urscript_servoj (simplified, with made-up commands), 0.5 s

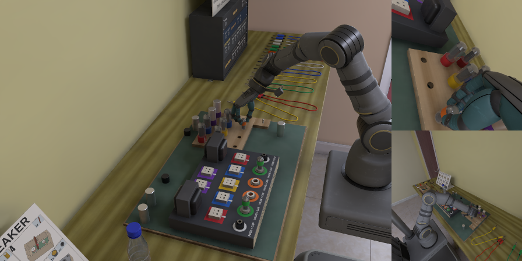R joints -9 25 -45 109 66 58 -106, 471 -119 58, 0 0 -100, 82 57 0, 13, tips 12 26 105, 18 50 106, 4 51 105. Torso joints 459. Base. Camera 194 988 781, 32 -77 -55, -94 -35 -5
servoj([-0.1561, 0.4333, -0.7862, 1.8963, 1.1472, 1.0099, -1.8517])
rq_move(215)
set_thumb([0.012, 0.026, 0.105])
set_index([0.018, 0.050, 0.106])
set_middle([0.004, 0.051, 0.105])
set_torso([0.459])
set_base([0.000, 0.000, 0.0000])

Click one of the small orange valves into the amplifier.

servoj([-0.4657, 0.0205, -0.8112, 2.0839, 0.7719, 0.7723, -1.3991])
rq_move(255)
set_thumb([0.014, 0.039, 0.101])
set_index([0.017, 0.040, 0.103])
set_middle([0.004, 0.048, 0.104])
set_base([0.000, 0.000, -0.0001])
